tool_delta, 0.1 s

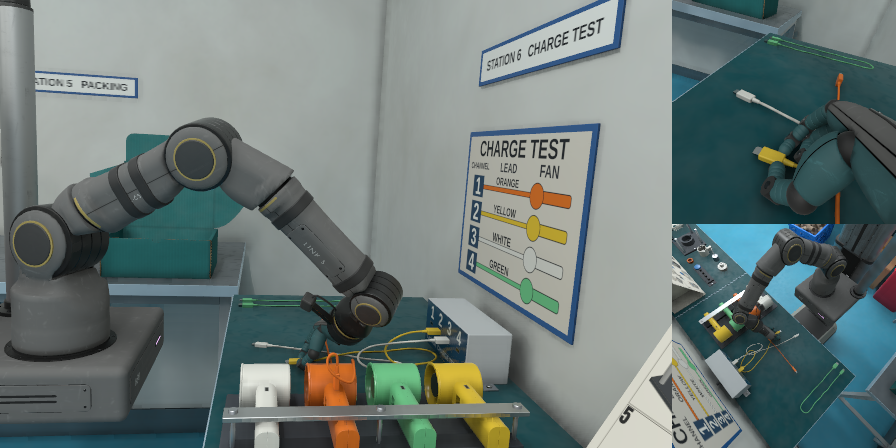R -43 357 829, -54 84 0, 0 0 100, 3, tips 15 27 90, 15 49 92, 6 37 62. Base. Camera 356, 1 14 99, 100 -5 0

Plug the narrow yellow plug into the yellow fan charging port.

R506499492500500500497t500505498i501496497m500500497
